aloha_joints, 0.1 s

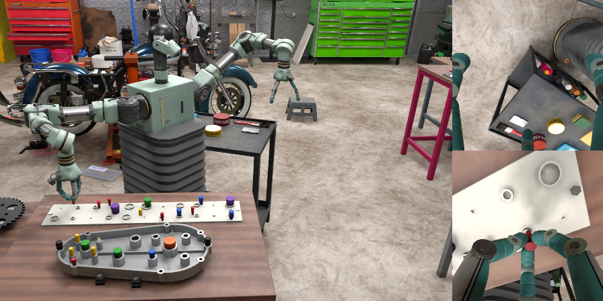R joints 86 124 -90 123 -123 104 -24, 138 -574 1062, 0 0 -100, -99 17 0, 8, tips 0 -8 147, 12 7 146, -12 7 146. L joints -17 130 22 93 -86 107 -108, 413 435 1300, 0 0 -100, 0 -100 0, 142, tips 0 82 147, 71 -41 147, -71 -41 147. Torso joints 480. Base. Camera 1482 -1204 1909, -59 68 -42, 75 66 1
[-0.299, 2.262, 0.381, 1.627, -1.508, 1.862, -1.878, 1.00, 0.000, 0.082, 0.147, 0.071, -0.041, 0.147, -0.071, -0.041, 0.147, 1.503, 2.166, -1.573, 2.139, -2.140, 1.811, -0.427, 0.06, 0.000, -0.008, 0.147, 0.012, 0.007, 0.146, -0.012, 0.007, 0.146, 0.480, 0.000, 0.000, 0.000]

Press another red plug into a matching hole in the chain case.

[-0.303, 2.261, 0.382, 1.628, -1.507, 1.858, -1.875, 1.00, 0.000, 0.082, 0.147, 0.071, -0.041, 0.147, -0.071, -0.041, 0.147, 1.486, 2.007, -1.481, 2.003, -2.147, 1.905, -0.448, 0.00, 0.000, -0.002, 0.143, 0.004, 0.003, 0.142, -0.004, 0.003, 0.142, 0.482, 0.000, 0.000, 0.000]
